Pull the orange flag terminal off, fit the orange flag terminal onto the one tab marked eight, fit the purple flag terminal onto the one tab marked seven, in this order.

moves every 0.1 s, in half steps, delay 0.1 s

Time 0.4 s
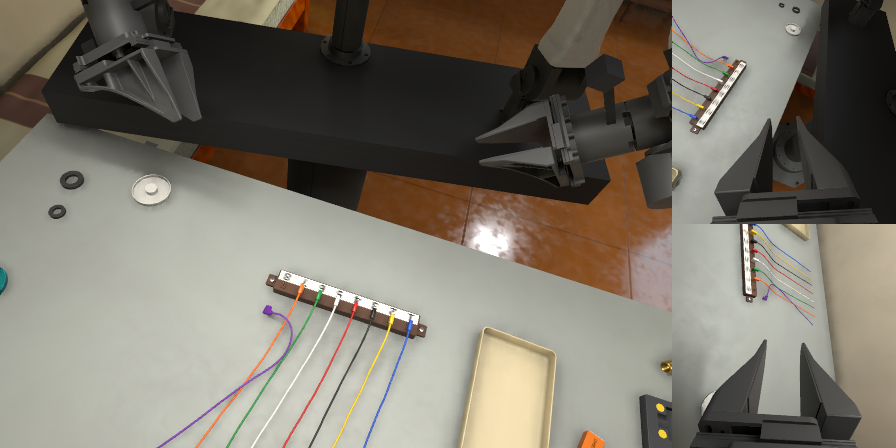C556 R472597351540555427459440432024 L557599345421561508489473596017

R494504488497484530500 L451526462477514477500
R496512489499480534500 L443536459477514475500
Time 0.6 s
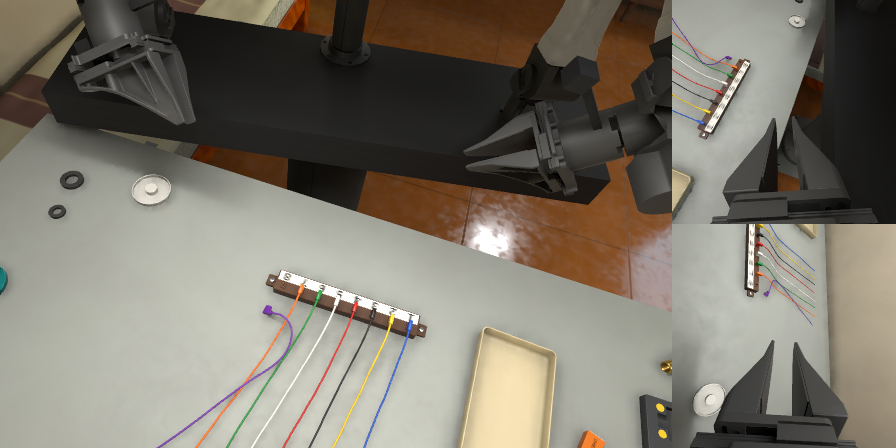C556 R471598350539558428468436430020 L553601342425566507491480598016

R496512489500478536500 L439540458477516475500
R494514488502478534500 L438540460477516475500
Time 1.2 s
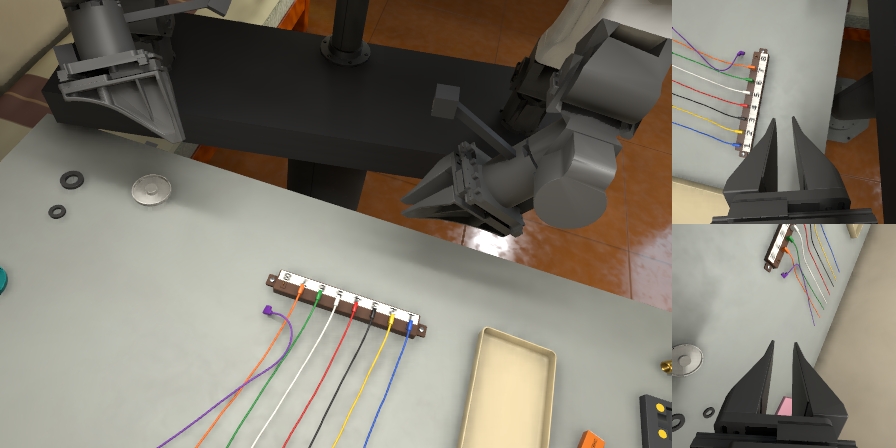C556 R470602346531570435507431428020 L535612331446584499506505600016

R494512488500478536500 L436534459472518474500
R494514488500478536500 L434534457472520474500
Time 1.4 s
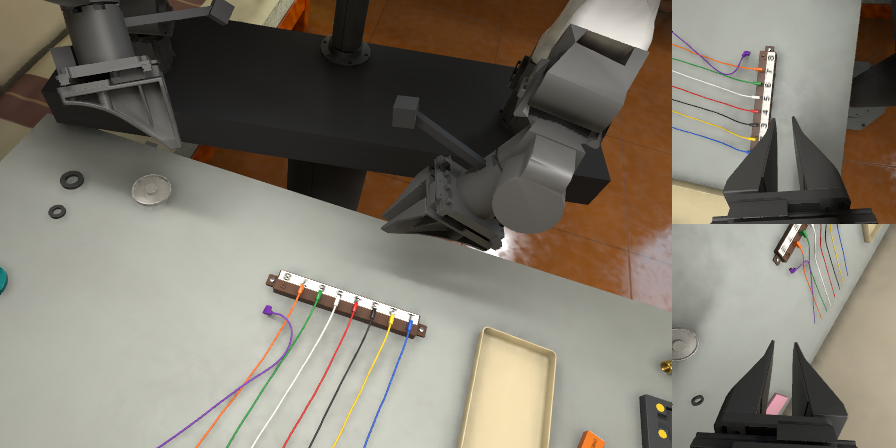C556 R470603345528572437517431429020 L531615329451587496511511599016

R495514486500478536500 L437534457471520475500
R494512488500478536500 L439534461471520475500
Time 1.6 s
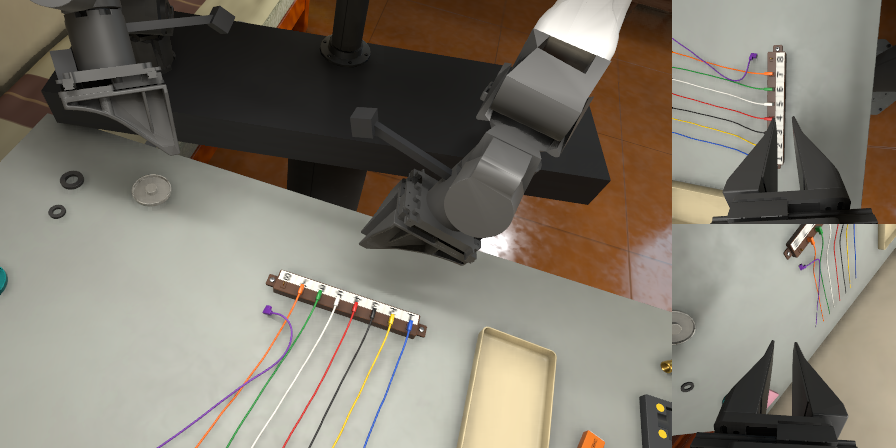C556 R469605343523576439533435432020 L523619324461591489520520596016

R496512489500478536500 L440532464472518474500
R496512489500478536500 L438534463475518473500
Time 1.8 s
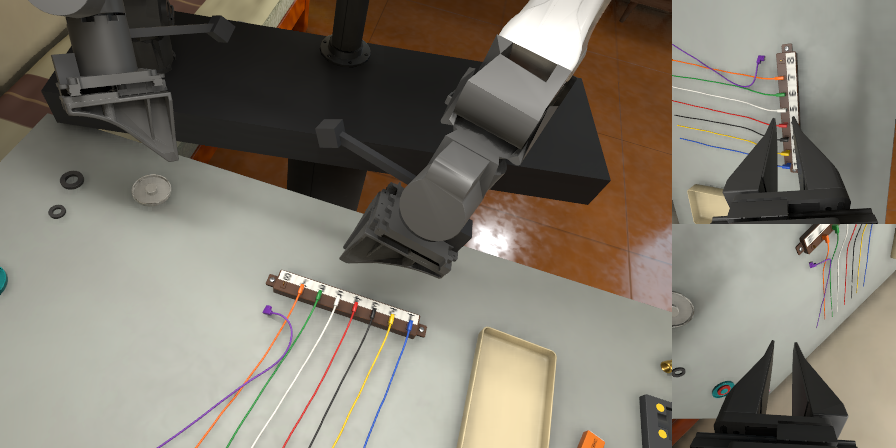C556 R468607342518578440545439434020 L518622320468593483528526592016

R495512486500476536500 L438534463474518475500
R495510486499478534500 L443536466477516477500
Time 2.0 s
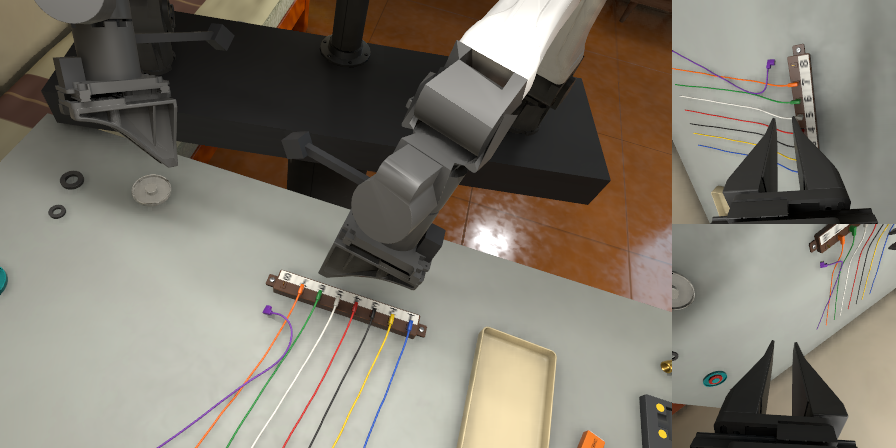C556 R468608340513580441556445438020 L512625316475594477536531588016

R495510486499478534500 L452542471482514481500
R496512489499478534500 L464548475487510487500
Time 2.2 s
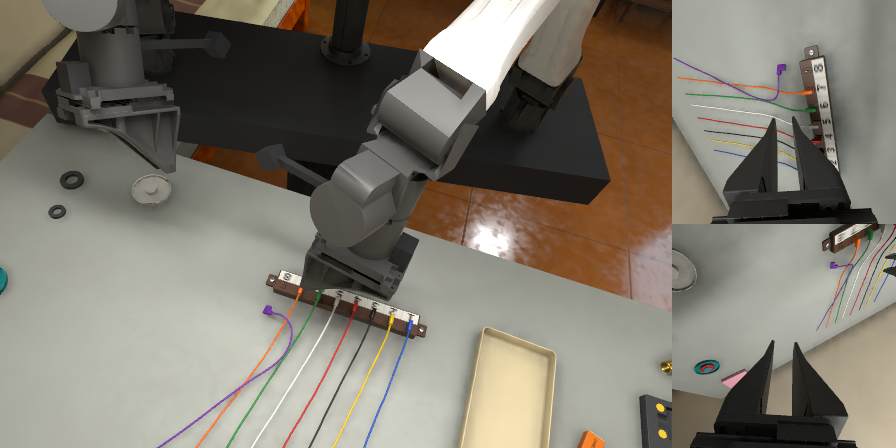C556 R468609339509580441564450442020 L508627314479594472541534585016

R495512486500478536500 L482548484493506492500
R495510486500476536500 L497546490499502494500
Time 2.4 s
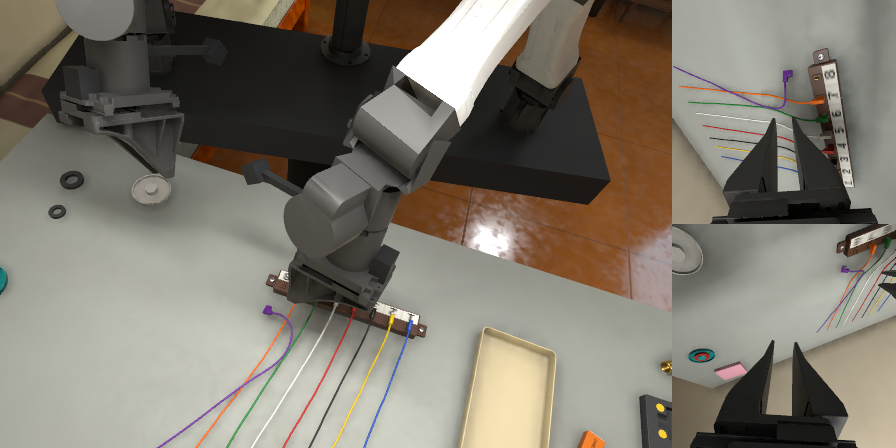C556 R467611338503581441575460448020 L504633311483593468546536581016

R495508486499478534500 L502534494
R495510486499478534500
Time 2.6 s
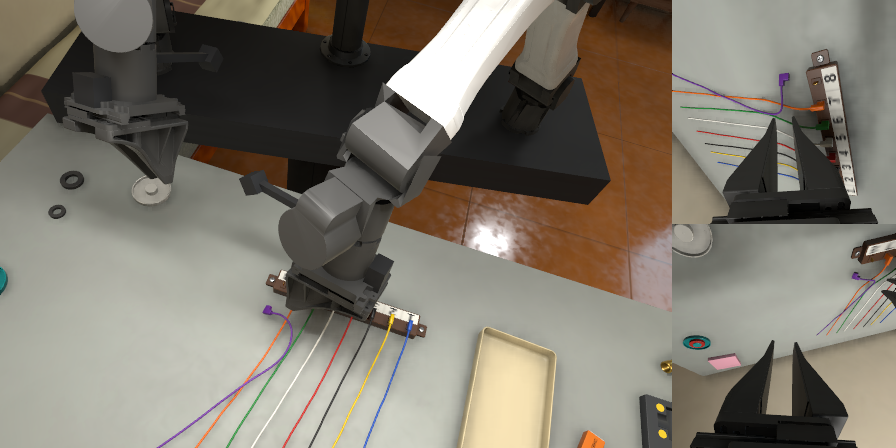C556 R466612337498581442583469454020 L505637311484594469546535582016

R495510484499478534500
R497508480497480533500
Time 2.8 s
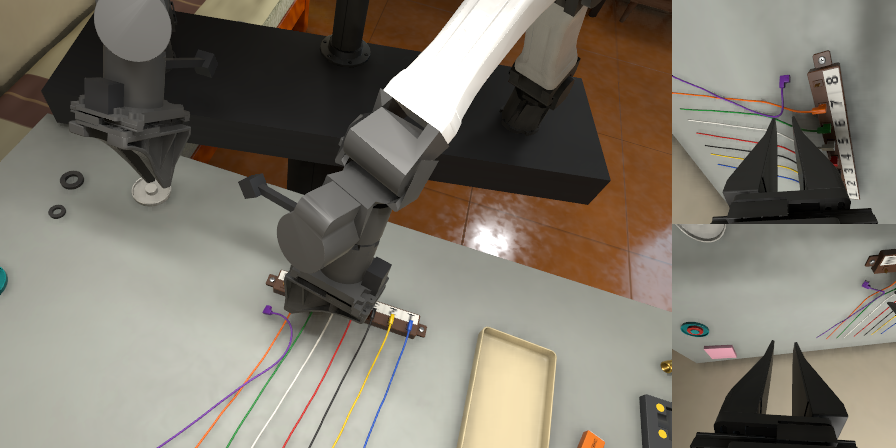C556 R466614336493581442589479460020 L504637310484593468546536581016

R499504482497482528500
R501502486497488518500
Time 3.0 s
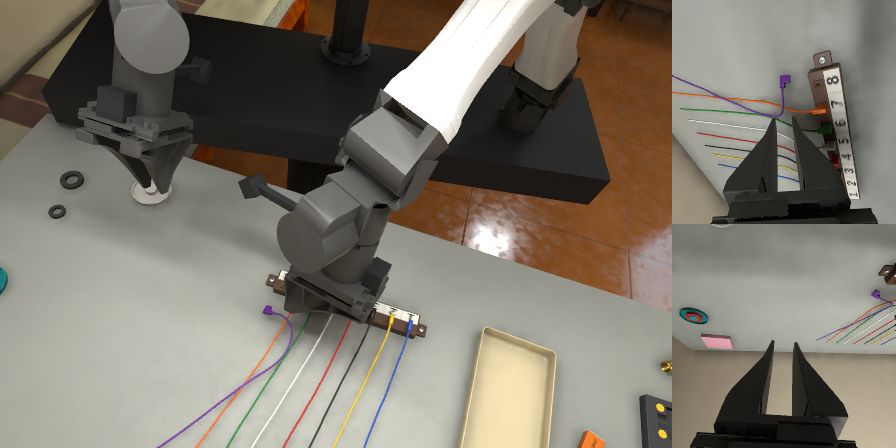C556 R465615335488580441593489466020 L504637310484593468546536581016

R500498487497492510500
hold
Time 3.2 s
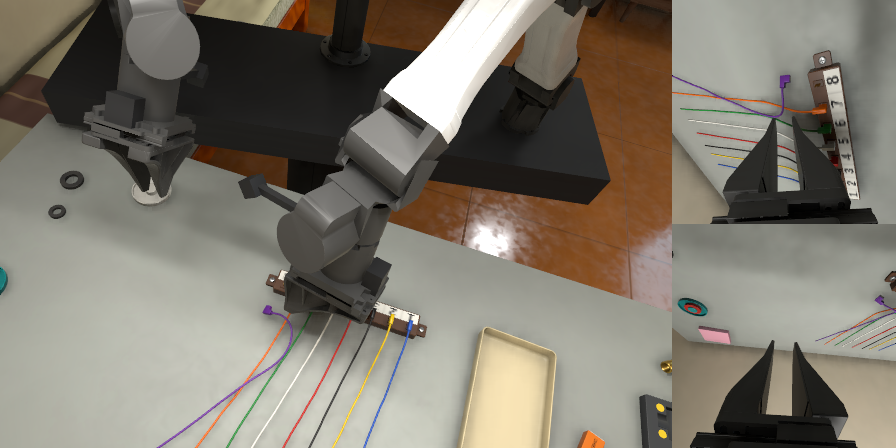C556 R465615335486579440595494469020 L504637310484593468546536581016

R503496492
hold
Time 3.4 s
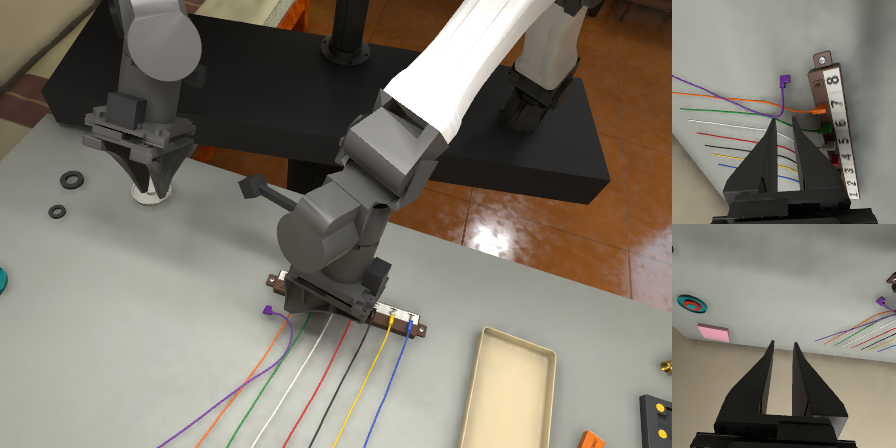C556 R465615334486579440595495470020 L504637310484593468546536581016

hold
L500514503501498498500
L494518505502498501500
L489526501502496504500
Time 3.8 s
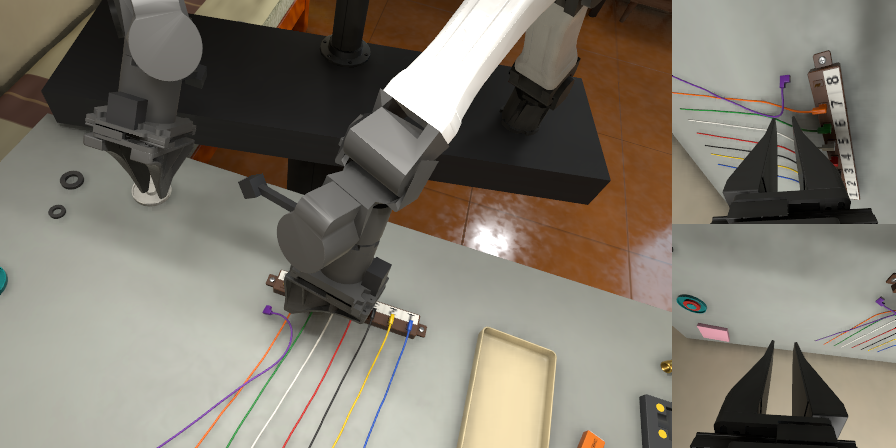C556 R465615334486579440595495470020 L504637311484593468546536581016

L484536501504496505500
L487544500
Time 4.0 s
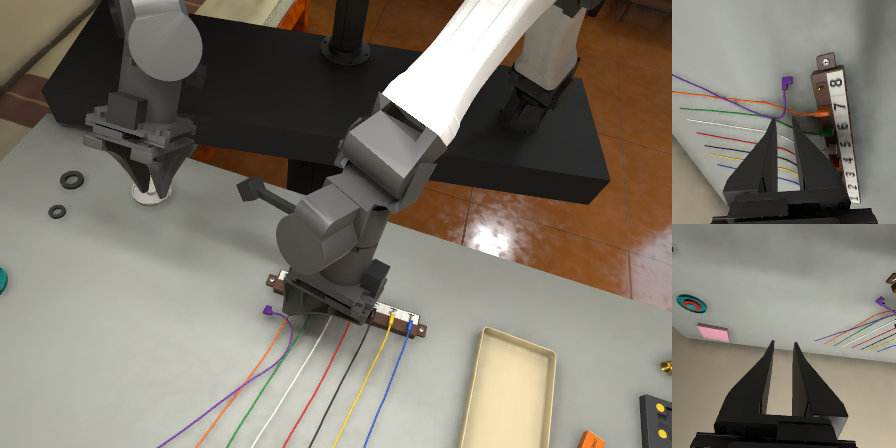C556 R465615334486579440595495470020 L503638310482593468544537582016

L492542501503498502500
L494534498
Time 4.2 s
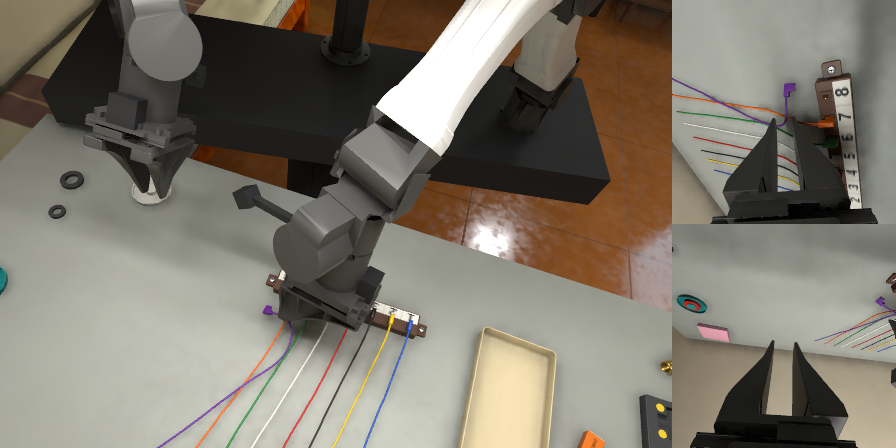C556 R465615334486579440595495470020 L502641310482593468543537583016

L498530496
L500530497
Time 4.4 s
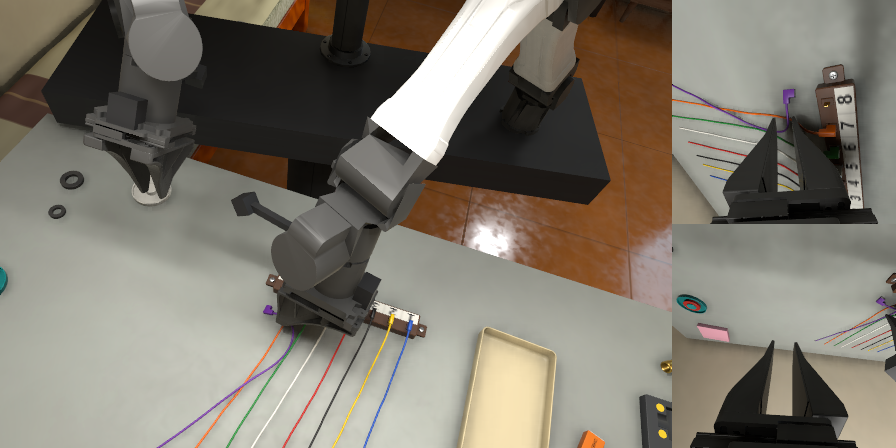C556 R465615334486579440595495470020 L501643309481593468542537583016

L500524497
hold
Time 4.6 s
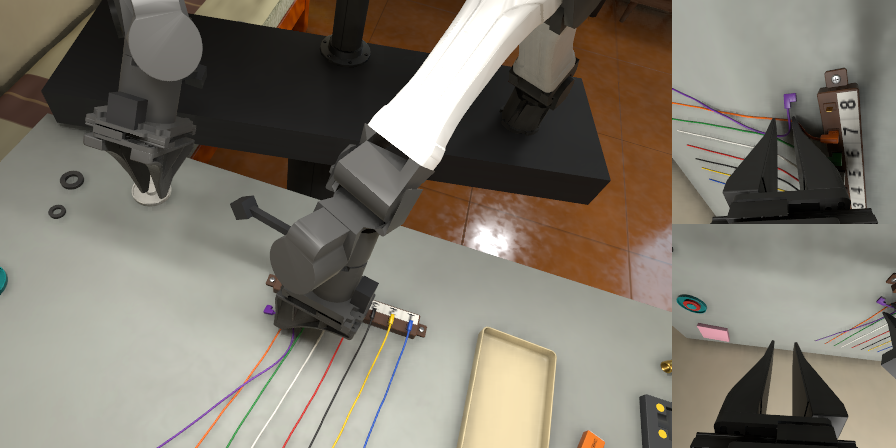C556 R465615334486579440595495470020 L501645308481593468542537583016

L502516497500498500500
hold
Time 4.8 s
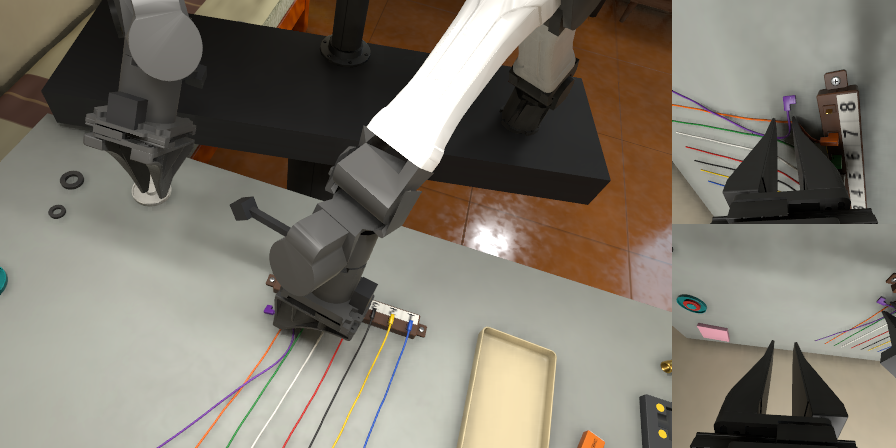C556 R465615334486579440595495470020 L501645309480593468542537583016

hold
hold
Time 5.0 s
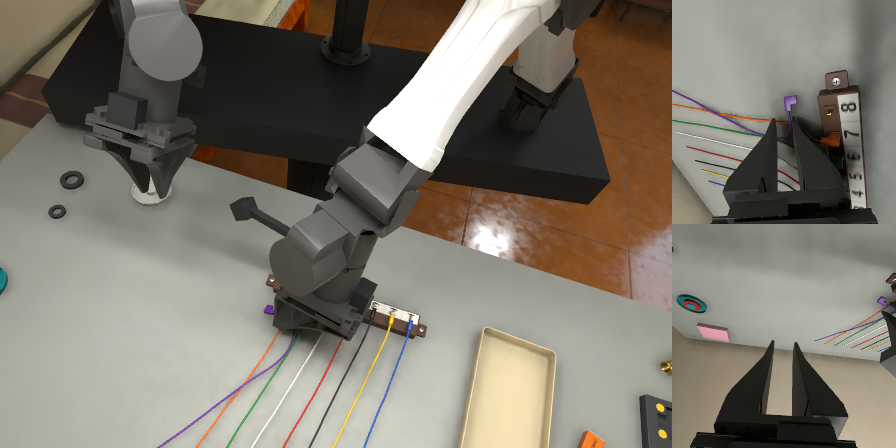C556 R465615334486579440595495470020 L501645308480593468542538583016

L502514497
L499490492499500502500
L494466488498502503500
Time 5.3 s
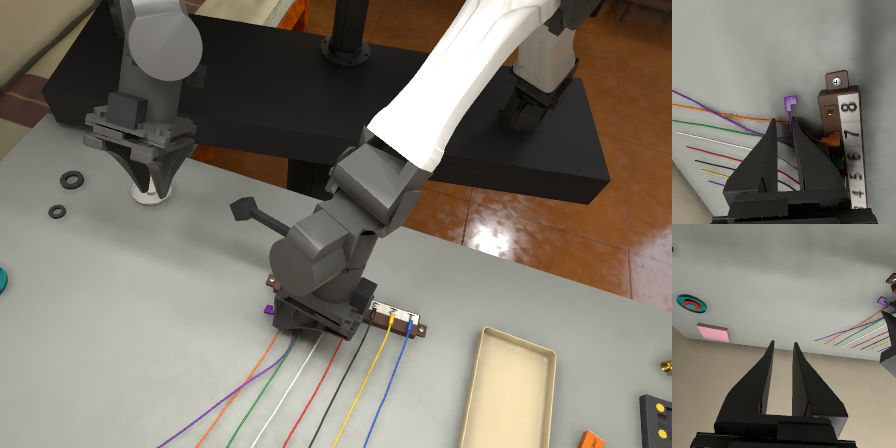C556 R465615334486579440595495470020 L501645308480593468542538583016

L496456489495508504500
L500456493495512504500
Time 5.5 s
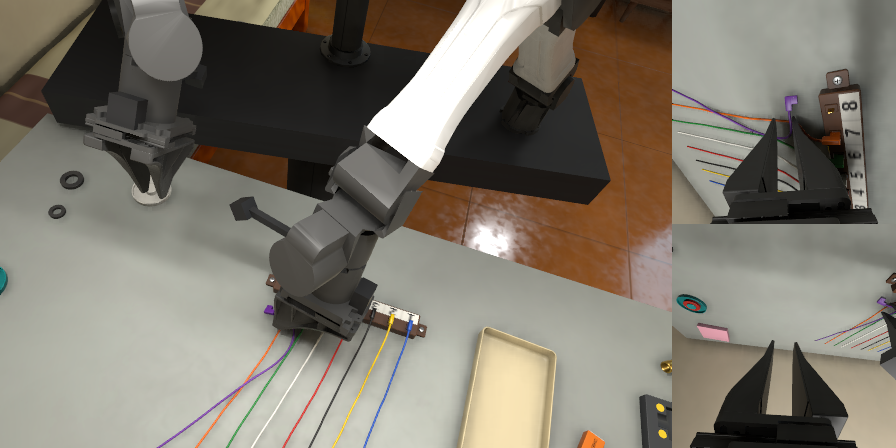C556 R465615334486579440595495470020 L501644308480593468542537583016

L507484498497516500500
L510518503501516498500
